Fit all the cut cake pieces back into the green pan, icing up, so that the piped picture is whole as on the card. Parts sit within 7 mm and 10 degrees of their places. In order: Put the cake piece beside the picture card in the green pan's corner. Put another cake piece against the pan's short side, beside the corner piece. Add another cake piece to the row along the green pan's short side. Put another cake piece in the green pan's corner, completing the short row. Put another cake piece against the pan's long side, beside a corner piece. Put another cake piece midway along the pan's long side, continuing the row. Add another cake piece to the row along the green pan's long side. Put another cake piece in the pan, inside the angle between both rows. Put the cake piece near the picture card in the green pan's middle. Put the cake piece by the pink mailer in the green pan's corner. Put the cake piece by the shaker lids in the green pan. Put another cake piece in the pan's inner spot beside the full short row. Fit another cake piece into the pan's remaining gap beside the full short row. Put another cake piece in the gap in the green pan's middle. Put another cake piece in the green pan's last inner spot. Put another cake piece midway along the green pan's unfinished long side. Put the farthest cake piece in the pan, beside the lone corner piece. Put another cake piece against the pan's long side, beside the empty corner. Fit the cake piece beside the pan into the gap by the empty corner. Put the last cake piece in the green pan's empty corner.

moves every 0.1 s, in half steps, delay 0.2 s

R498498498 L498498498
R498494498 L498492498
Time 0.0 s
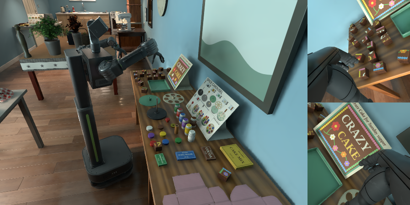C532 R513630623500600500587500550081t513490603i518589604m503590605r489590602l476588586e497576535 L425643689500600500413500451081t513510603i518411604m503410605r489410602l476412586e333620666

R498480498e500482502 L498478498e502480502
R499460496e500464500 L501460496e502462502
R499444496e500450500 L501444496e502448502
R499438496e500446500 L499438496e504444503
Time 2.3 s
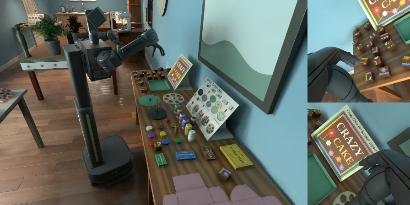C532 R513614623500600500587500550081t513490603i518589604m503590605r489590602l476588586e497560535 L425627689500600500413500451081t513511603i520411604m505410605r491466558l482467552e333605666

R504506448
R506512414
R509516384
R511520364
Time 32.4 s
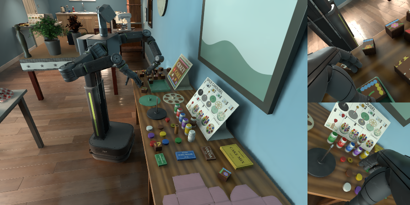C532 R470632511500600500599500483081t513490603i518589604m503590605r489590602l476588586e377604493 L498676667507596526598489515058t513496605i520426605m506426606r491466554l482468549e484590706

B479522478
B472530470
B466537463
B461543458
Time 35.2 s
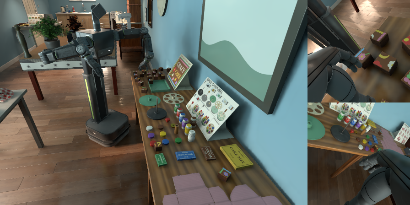C532 R400632552500600500587500450081t513490603i518589604m503590605r489590602l476588586e305604568 L479676700516598510597486479058t513496605i520426605m506426606r491467556l482468550e474589750

L490522629463506500500e390544645
L492536623465504500500e392546618
L494546614467504500500
L496546589475502500500
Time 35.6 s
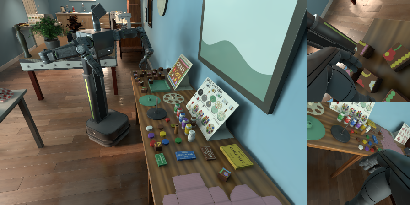C532 R400631553500600500587500450081t513490603i518589604m503590605r489590602l476588586e305604568 L478678722516598486596481480058t513496605i520426605m506426606r491467556l482468550e457595776

L496538561484502498500
L497522532
L497510514498500500500
L499502504
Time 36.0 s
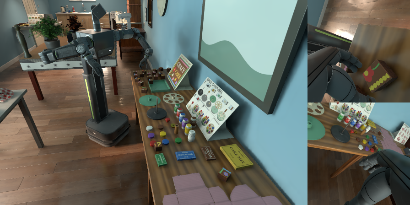C532 R400631553500600500587500450081t513490603i518589604m503590605r489590602l476588586e306604568 L477686736516595472596478481058t513496605i520426605m506426606r491467556l482468550e448598783

hold
hold
L496518501
L496538501
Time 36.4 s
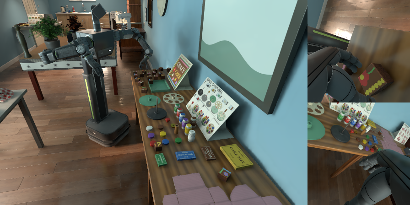C532 R400631553500600500587500450081t513490603i518589604m503590605r489590602l476588586e306604568 L477687737516595471596478482058t513496605i520426605m506426606r491467556l482468550e448599783

L496546501
L496538501
L496524501500500498500
hold
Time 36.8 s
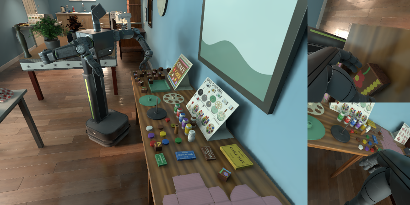C532 R400631553500600500587500450081t513490603i518589604m503590605r489590602l476588586e306604568 L477693737516595472596479482058t513496605i520426605m506426606r491467556l482468550e452599780

hold
hold
hold
hold
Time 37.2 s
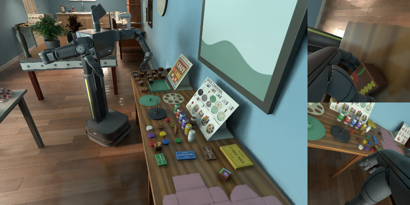C532 R400631553500600500587500450081t513490603i518589604m503590605r489590602l476588586e306604568 L476695737516594472596478482058t513496605i520426605m506426606r491467556l482468550e452599780

hold
L500498500
hold
L499498498
hold
L498500500
hold
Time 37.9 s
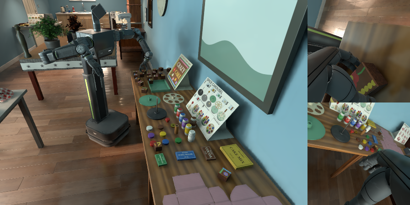C532 R400631553500600500587500450081t513490603i518589604m503590605r489590602l476588586e306604568 L477695736516594472596478482058t513496605i520426605m506426606r491467556l482468550e452599780

hold
Lt500496500i500505500m500505500
hold
Lt500496500m500505500
Lt500496500i500505500m500505500
Lt500496500i500505500m500505500
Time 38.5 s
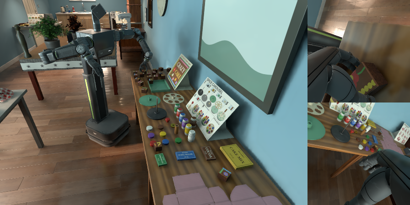C532 R400631553500600500587500450081t513490603i518589604m503590605r489590602l476588586e306604568 L477695736516594472596478482050t513493605i520430605m506430606r491467556l482468550e452599780

Lt500496500i500505500m500506500
Lt500501500i500505500m500501500
Lt500497500i499501500m500502499
Lt500491499i499502499m500503498r500500498l501500498
